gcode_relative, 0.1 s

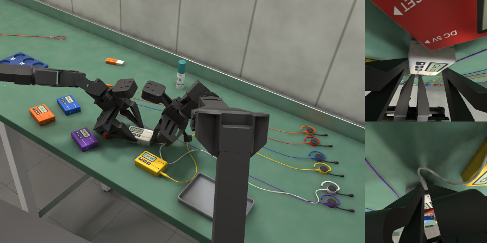R 488 -149 22, -5 56 -83, -99 -14 -4, 5. L 488 -98 24, 22 -68 -70, 97 15 16, 45. Camera -169 -465 659, 74 27 -62, 41 -91 8

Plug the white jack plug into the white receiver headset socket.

T1 G91 G1 X0.4 Y-1.7 Z-0.8 A-0.4 B-0.2 C0.2 S14.9
T2 G91 G1 X-0.1 Y0.1 Z0.0 A0.0 B0.0 C0.0 S35.4
